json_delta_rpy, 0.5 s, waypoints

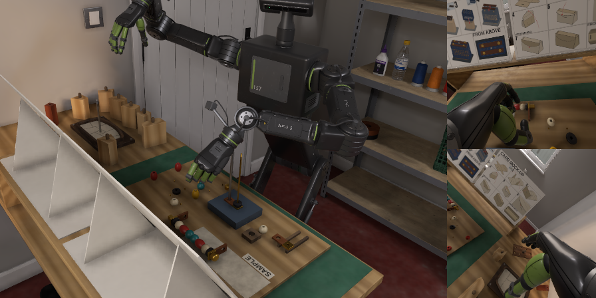R 417 -365 402, 0 0 -100, 100 0 0, 96, tips 15 -12 123, 21 106 124, 4 106 125, -13 107 122, -28 104 102. L 593 71 153, 7 -42 -90, -99 -15 -1, 23, tips 17 -20 106, 17 -73 108, 6 -43 74, -10 -41 66, -21 -39 60. Base. Camera 1345 712 817, -70 -51 -50, -61 79 5

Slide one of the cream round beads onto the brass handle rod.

{"right": {"position": {"x": 0.2, "y": -0.5, "z": -0.2}}, "left": {"position": {"x": -7.2, "y": -63.8, "z": -84.4}, "rotation": {"roll": -0.1, "pitch": 0.1, "yaw": 15.8}, "thumb": {"thumb_x": -0.5, "thumb_y": -0.3, "thumb_z": -0.5}, "index": {"index_x": 0.0, "index_y": -0.1, "index_z": 0.0}, "middle": {"middle_x": 0.0, "middle_y": 0.0, "middle_z": 0.1}, "ring": {"ring_x": 0.0, "ring_y": 0.0, "ring_z": 0.1}, "little": {"little_x": 0.5, "little_y": 0.2, "little_z": -0.4}}, "base": {"forward": 0.2, "left": 0.1, "turn_left": 0.0}}
